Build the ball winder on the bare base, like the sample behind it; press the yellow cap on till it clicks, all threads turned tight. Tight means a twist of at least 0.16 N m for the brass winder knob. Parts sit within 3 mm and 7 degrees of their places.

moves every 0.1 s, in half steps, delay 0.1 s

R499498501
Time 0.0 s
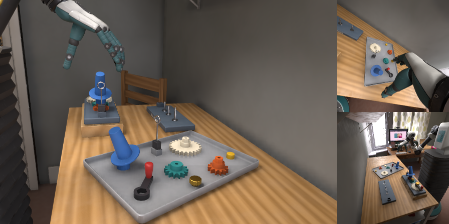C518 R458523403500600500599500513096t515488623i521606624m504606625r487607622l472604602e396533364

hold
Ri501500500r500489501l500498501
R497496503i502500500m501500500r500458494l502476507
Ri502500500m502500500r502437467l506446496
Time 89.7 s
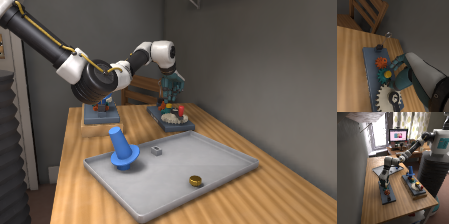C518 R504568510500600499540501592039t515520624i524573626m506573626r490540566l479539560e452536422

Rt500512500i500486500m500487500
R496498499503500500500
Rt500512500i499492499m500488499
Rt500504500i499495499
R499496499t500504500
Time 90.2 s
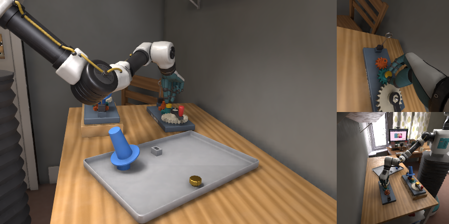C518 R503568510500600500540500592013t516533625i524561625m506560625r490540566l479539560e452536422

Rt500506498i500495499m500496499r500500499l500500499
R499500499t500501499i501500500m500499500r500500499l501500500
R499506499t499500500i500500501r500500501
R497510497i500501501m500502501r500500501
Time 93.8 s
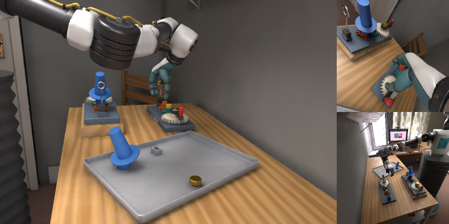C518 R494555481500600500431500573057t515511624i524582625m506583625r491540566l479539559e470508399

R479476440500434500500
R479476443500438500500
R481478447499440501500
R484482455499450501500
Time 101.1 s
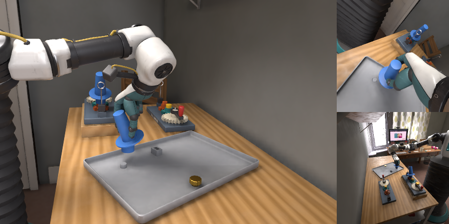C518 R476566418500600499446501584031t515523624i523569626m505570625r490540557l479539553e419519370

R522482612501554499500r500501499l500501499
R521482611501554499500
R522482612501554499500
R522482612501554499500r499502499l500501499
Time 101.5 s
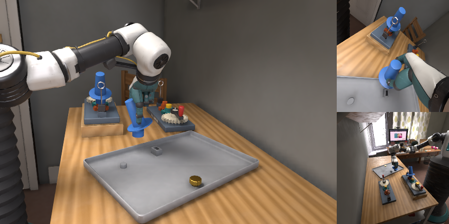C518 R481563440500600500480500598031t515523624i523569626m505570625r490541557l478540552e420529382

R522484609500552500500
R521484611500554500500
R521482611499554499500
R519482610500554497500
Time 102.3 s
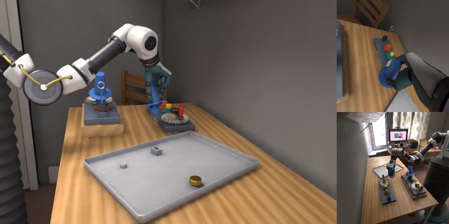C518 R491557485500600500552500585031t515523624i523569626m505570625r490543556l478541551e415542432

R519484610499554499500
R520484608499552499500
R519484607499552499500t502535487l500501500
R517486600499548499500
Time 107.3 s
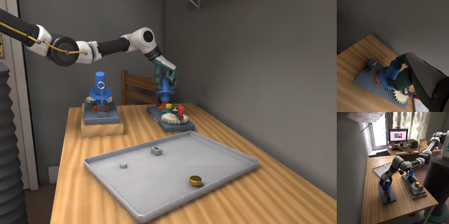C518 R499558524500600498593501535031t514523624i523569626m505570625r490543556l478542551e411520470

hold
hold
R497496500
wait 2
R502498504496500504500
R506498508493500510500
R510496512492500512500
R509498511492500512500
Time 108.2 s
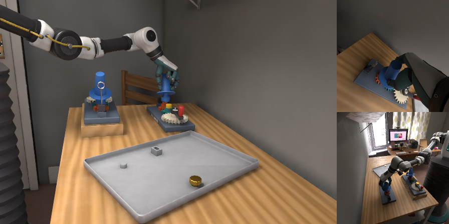C518 R501559525495600495593507535031t514523624i523569626m505570625r490543556l478542551e415511472

R502498504493500507500
R499500499
R493504496499500501500
R493500496
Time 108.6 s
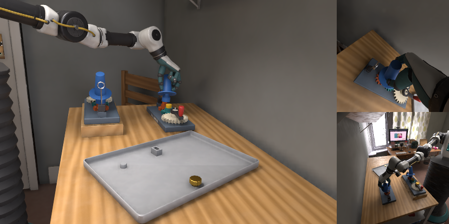C518 R501560526491599492593512535031t514523624i523569626m505570625r490543556l478542551e419500474

R491498495
R491498495
R491500495501500499500
R490500493504500496500
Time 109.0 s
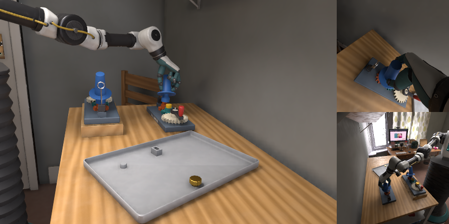C518 R501560525491599492593511535031t514523624i523569626m505570625r490543556l478542551e418505473

R488502492509500490500
R488502492513500485500
R488502492511500488500
R493504496505500494500
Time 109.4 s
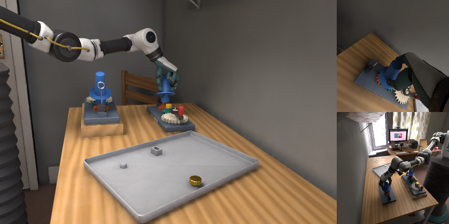C518 R500560524499600500593501535031t514523624i523569626m505570625r490543556l478542551e412519470

R496504499
hold
hold
R496496499
R496488499
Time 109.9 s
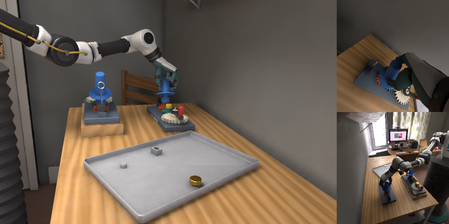C518 R499559524499600500594500535031t514523624i523569626m505570625r490543556l478542551e412520470

R496488499499500499500
Rt504535487i498481494m500483494
hold
hold
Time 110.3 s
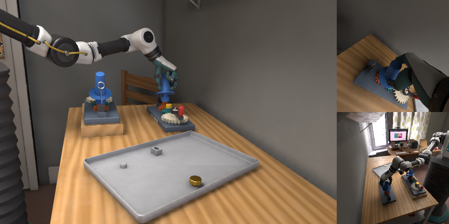C518 R499559524500600500594500535031t514523624i524569626m506570626r490543556l478542551e411520470

hold
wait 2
R502496504496500504500
R506496508492500509500
R510496512491500510500
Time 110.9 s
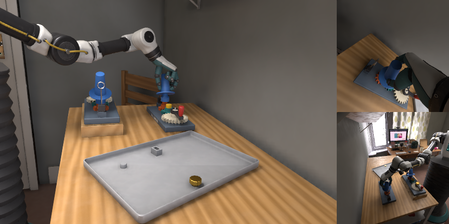C518 R500559525497600497593504535031t514523624i524569626m506570626r490543556l478542551e414516471

R509498511489500509500
R503498506489500509500
R497498500
R493502496
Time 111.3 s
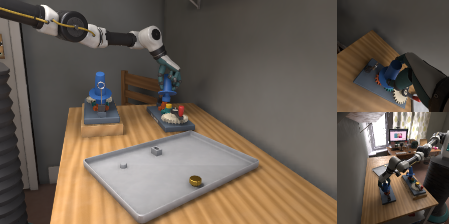C518 R502559526491599491593512535031t514523624i524569626m506570626r490543556l478542551e419497474

R491504495
R491498495
R491498495
R491498495501500499500
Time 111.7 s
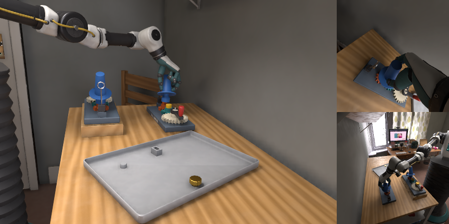C518 R501560525491599491593512535031t514523624i524569626m506570626r490543556l478542551e418503474

R491500495504500496500
R490502493507500493500
R488502492511500488500
R488502492512500487500
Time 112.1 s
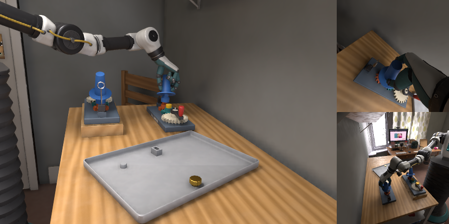C518 R500560524496600496593505535031t514523624i524569626m506570626r490543556l478542551e414514471

hold
R494504497503500497500
hold
hold
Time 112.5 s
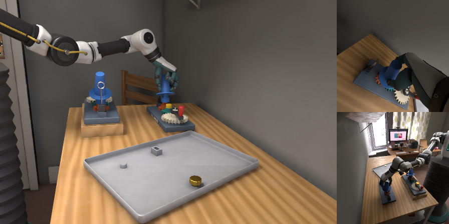C518 R500560524500600499594500535031t514523624i524569626m506570626r490543556l478542551e412520470

R496496499500498500500
R494488500
hold
R496488502499500499500
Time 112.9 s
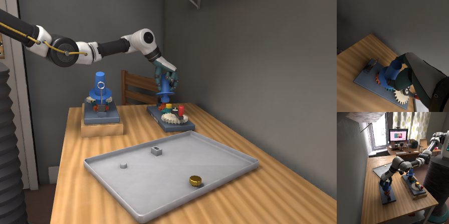C518 R499559524500600499593500536031t514523624i524569626m506570626r490543556l478542551e411520470

hold
hold
hold
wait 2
R502498504497500503500
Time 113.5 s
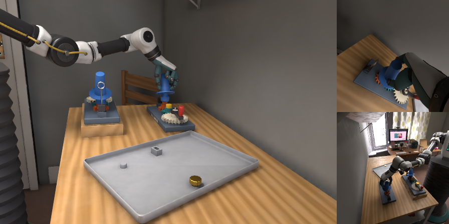C518 R499558524500600499593500536031t514523624i524569626m506570626r490543556l478542551e411520470

R506498508493500507500
R508498512491500510500t505535487i497480493
R509498514491500510500
R505498507492500509500
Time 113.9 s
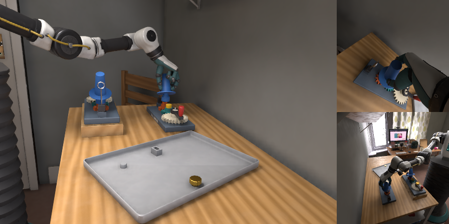C518 R501559526495600494593507536031t515523624i523569625m506570626r490543556l478542551e416507473

R500496500495500506500
R494502497
R493500496
R491500495
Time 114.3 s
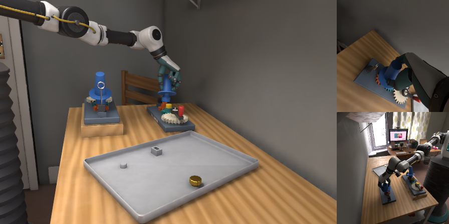C518 R501560526491599491593512536031t515523624i523569625m506569626r490543556l478542551e419498474

R491498495
R491498495
R491500495501500499500
R490500493504500496500
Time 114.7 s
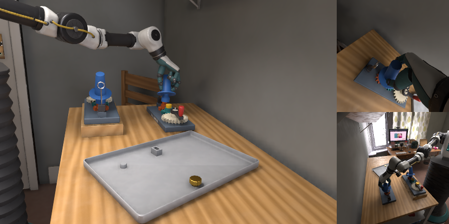C518 R501560525491599491593511536031t515523624i523569625m506569626r490543556l478542551e417505473

R488502492509500490500
R487504491513500485500
R488504492511500488500
R493504496
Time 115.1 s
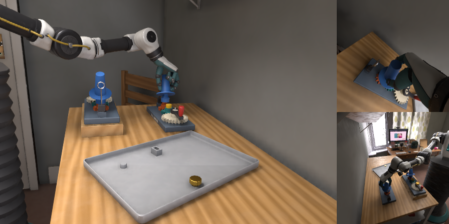C518 R500560524499600498593502536031t515523624i523569625m506569625r490543556l478542551e412519470

hold
Rt503535487i498481494
hold
R496502499
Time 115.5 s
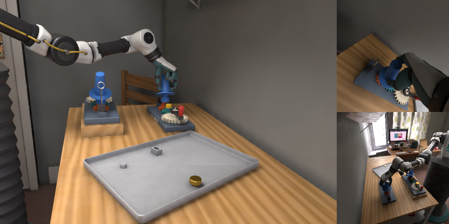C518 R500560524500600499593500536031t515523624i523569625m506569625r490543556l478542551e412519470

R496498499500498500500
R497494497
R497490497500498500500
R496488499
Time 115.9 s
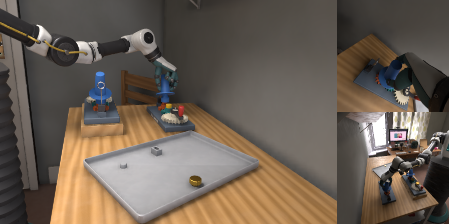C518 R499559524500600499593501537031t515523624i523569625m506569626r490543556l478542551e412520470

hold
hold
hold
hold
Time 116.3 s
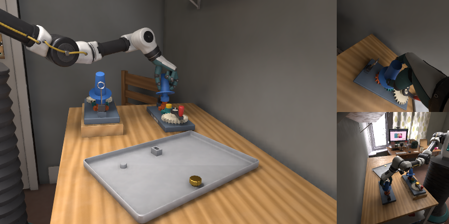C518 R499559524500600499593501537031t515523624i523569625m506569626r490543556l478542551e412520470

Rt502535487
hold
hold
R502496504496500504500
R506498508490500508500
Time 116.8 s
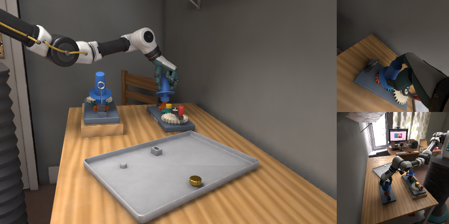C518 R499559524499600498593502537031t514523624i523569625m506570626r490543556l478542551e412519470

R510496512489500509500
R508498510488500510500
R503498506490500508500
R499500499
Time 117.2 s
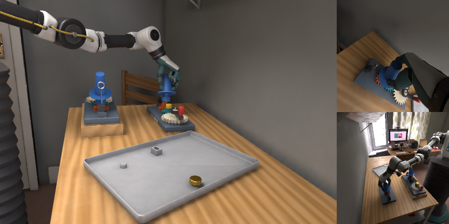C518 R502559526492599490592511537031t514523624i523569625m506570626r490543556l478542551e418501474

R493504496
R491500495
R491498495
R491498495
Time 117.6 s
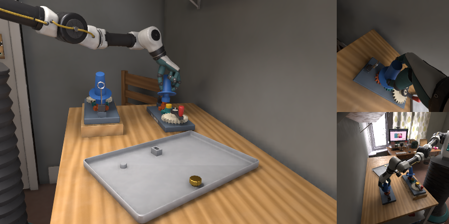C518 R501560525492599490592511537031t514523624i523569625m506570626r490543556l478542551e418503474

R491500495501500499500
R491500495504500496500
R490502493508500491500
R488502492514500488500
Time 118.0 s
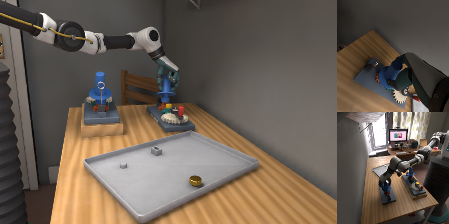C518 R500560525495600493593507537031t514523624i523569625m506570626r490543556l478542551e415512472

R488502492512500490500
R491502495507500493500
hold
hold
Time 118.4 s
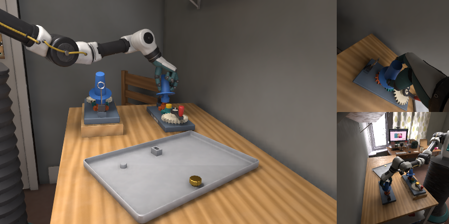C518 R500560524501600499593499537031t514523624i523569625m506570626r490543556l478542551e411520470

R497502500499500501500
R497496500
R496488502499502501500
hold
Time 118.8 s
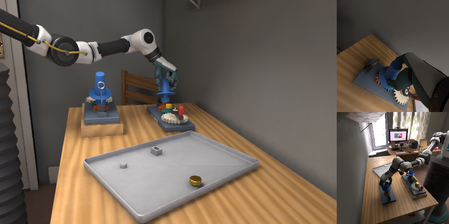C518 R499559524500600498593501537031t514523624i523569625m506570626r490543556l478542551e412520470

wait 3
R497494500
hold
hold
R502496504496500502500
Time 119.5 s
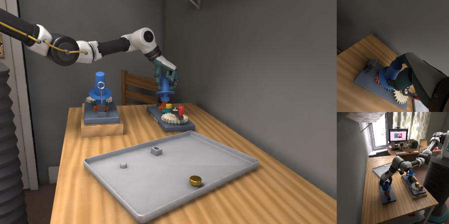C518 R499558524500600498593501536031t514523624i523569625m506570626r490543556l478542551e412519470

R505498507492500506500
R508496510490498508500
R509498511492498509500
R506496508492500509500
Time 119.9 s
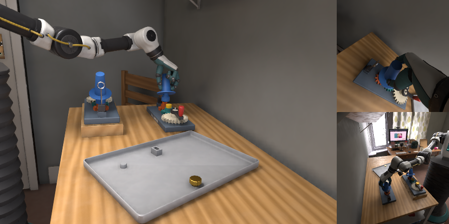C518 R501559525496600493593507537031t514523624i523569625m506570626r490543556l478542551e416508473

R500496500493500507500
R496500496
R493504496
R493500496
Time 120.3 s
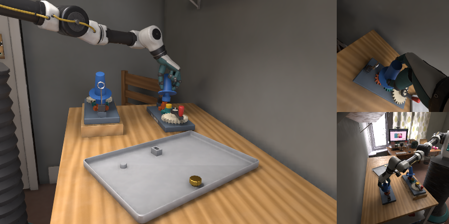C518 R502559526492599489592512537031t514523624i523569625m506570626r490543556l478542551e419496475

R491498495
R490498493
R490498493501500499500
R491500495504500496500
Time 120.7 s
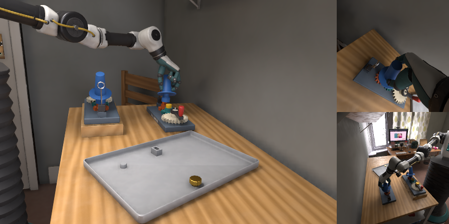C518 R501560525492599490592511537031t514523624i523569625m506570626r490543556l478542551e417504473

R490500493508500491500
R488500492512500487500
R488502492512500487500
hold
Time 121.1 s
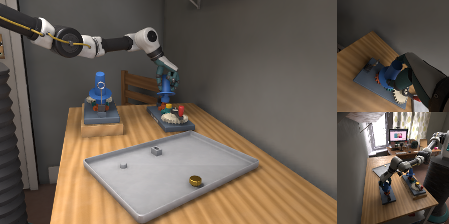C518 R500560524499600496593503537031t514523624i523569625m506570626r490543556l478542551e412518470

hold
hold
R497494500
R494488500
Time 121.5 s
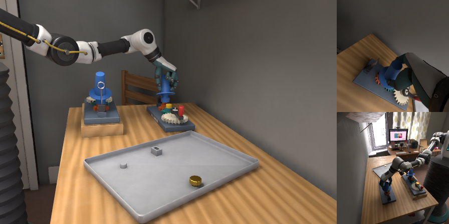C518 R500560524501600498593500537031t514523624i523569625m506570626r490543556l478542551e412519470

R494488500499500499500
hold
hold
R497494500
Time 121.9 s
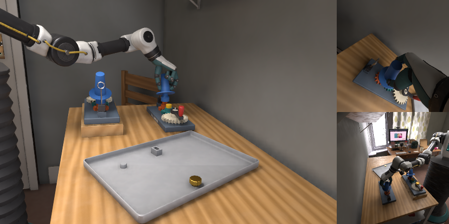C518 R499559524501600497593500537031t514523624i523569625m506570626r490543556l478542551e411520470

hold
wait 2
R502496504496500504500
R503498508493500507500
R508496512492500509500
